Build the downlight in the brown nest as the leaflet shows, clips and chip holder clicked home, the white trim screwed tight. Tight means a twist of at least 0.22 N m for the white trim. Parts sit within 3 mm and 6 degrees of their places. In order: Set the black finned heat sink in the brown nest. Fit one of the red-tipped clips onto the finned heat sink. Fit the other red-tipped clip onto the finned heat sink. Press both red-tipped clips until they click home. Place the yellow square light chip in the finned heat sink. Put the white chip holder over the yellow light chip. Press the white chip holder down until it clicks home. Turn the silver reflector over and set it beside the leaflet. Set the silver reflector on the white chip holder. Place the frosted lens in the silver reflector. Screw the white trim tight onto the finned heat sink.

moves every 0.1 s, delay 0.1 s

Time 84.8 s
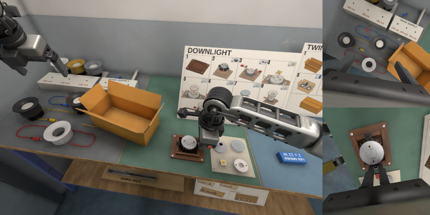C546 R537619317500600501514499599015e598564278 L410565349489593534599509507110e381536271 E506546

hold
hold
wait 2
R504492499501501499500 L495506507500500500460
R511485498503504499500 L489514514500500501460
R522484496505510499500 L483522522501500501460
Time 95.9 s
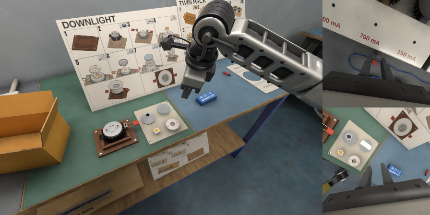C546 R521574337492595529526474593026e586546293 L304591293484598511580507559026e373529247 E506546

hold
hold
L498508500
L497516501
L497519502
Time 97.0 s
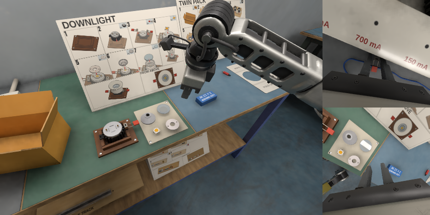C546 R520574337492595529526474593026e586546293 L303599293484598511580507559026e374534252 E506546

hold
L500500500500500500500
hold
hold
hold
R500498500 L500499500
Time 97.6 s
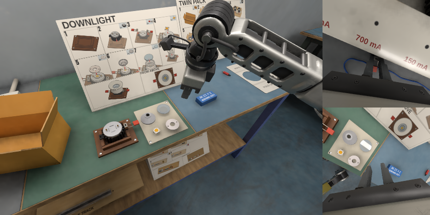C546 R520574337492595529526474593026e586546293 L303598293484598510580507560015e374534252 E506546

R500493500e500494500 L500493500e500493499
R500485500e500486500 L500485500e500485499
R500478500e500480500 L500478500e500479499
R500474500e499476501 L500474500e500477498
R500476500e500477501 L500476500e500478499
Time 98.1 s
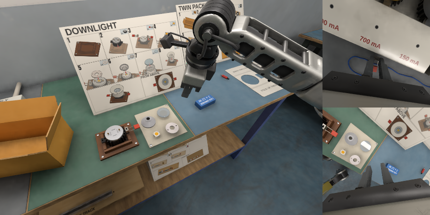C546 R520572337492595529526474593026e586546293 L303597293483598510580507560015e374535252 E506546

R500480500e500480500 L500480500e500480500
R500480500e500480500 L501480501e500480500
R500480500e500480500 L500480501e500480500
R500480500e500480500 L500481500e500480500
R500481500e500481500 L500481500e500480500
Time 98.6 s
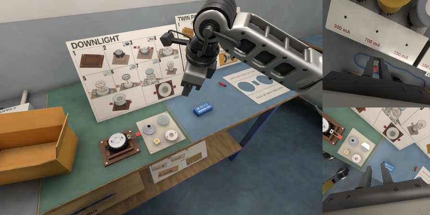C546 R520572337492595529526474593026e586545293 L303596293483598510580507560015e373534252 E506546

R500482500e500481500 L500481500e500481500
R500485500e501483499 L500484500e500483501
R500490500e501487499 L500490500e501486502
hold
L500500500
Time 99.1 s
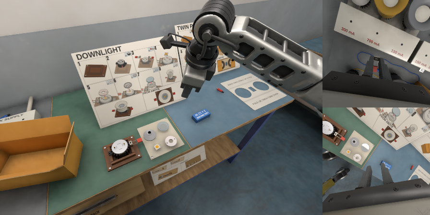C546 R520573337492595529526474593026e586546293 L303598293484598510580507559015e374534252 E506546

hold
hold
hold
L508491501500503501500
L518484502501506502500e497464467
L528478500501508503500e499454463
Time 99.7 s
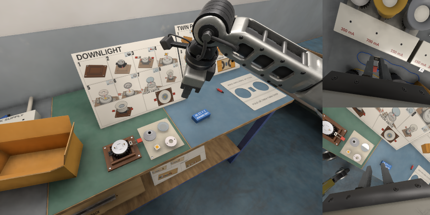C546 R521573337492595529526474593026e586545293 L305596293483598511582508557015e373527245 E506546

L534475501500510503500
L540476502500511503500
L545478503500513503500
L549483504500515503500
L551488505499516503500
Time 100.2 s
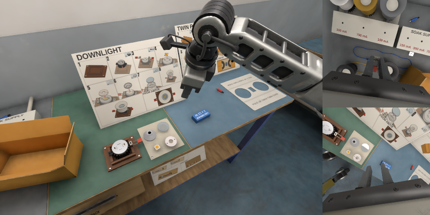C546 R520574337492595529526474593026e586545293 L322585294479597515590513542015e376509232 E506546

L552493506498516503500
L553496506498516503500e508485489
L553498506498516502500
L553497507498516502500
L552498506498516503500
